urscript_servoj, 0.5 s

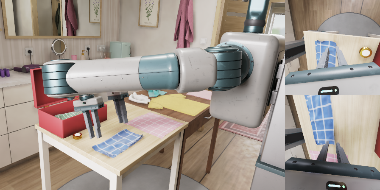R joints 74 6 -85 70 -88 96 -12, 570 45 60, -34 0 -94, 91 -23 -33, 29. L joints 81 40 -97 93 97 -88 -25, 554 251 60, -30 -1 -95, 93 22 -30, 27. Torso joints 720. Base. Camera -111 859 534, 55 -78 -30, -80 -59 7
servoj([1.2920, 0.1042, -1.4828, 1.2295, -1.5310, 1.6751, -0.2114]) # right
rq_move(197) # right
servoj([1.4173, 0.7041, -1.6912, 1.6212, 1.6908, -1.5424, -0.4400]) # left
rq_move(202) # left
set_torso([0.720])
set_base([0.000, 0.000, 0.0000])

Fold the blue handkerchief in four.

servoj([1.3103, 0.1474, -1.4911, 1.3907, -1.6053, 1.6160, 0.2506]) # right
rq_move(189) # right
servoj([1.4512, 0.8037, -1.7095, 1.8768, 1.5708, -1.4344, 0.0701]) # left
rq_move(194) # left
set_base([0.000, 0.000, 0.0001])
